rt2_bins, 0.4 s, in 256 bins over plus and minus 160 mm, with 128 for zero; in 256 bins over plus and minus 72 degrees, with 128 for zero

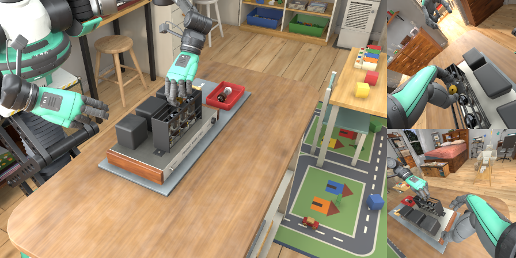R 452 -100 270, -20 68 -71, 96 29 0, 65, tips 15 7 124, 24 87 125, 6 87 125, -10 40 66, -22 39 60. L 511 163 186, 0 1 -100, -17 99 1, 19, tips 15 -28 124, 25 -61 125, 6 -63 125, -10 -42 57, -22 -42 51. Base. Camera 1071 -517 738, -48 64 -60, 81 59 0

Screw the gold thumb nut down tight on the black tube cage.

0 128 128 128 128 128 128 80 128 128 128 128 128 128 128 128 128 128 128 128 128 128 128 127 129 128 127 128 83 244 128 128 128 128 128 128 128 128 128 128 127 127 128 128 128 128 128 128
